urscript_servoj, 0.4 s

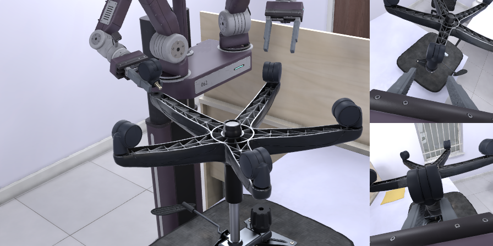R joints 96 13 132 77 75 -143, 278 -473 540, 94 -7 -33, -8 -100 0, 31. L joints -25 25 69 30 58 -51, 495 -139 602, 25 -59 -77, -92 -40 0, 70. Torso joints 826. Camera 1377 -1449 1123, -64 63 -44, 73 68 -6
servoj([1.6768, 0.2237, 2.3074, 1.3477, 1.3116, -2.5044]) # right
rq_move(183) # right
servoj([-0.4349, 0.4418, 1.1997, 0.5274, 1.0101, -0.8946]) # left
rq_move(93) # left
set_torso([0.826])

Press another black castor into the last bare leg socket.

servoj([1.6647, 0.2844, 2.3177, 1.3657, 1.2741, -2.5690]) # right
rq_move(255) # right
servoj([-0.4404, 0.4513, 1.1849, 0.5211, 1.0132, -0.8848]) # left
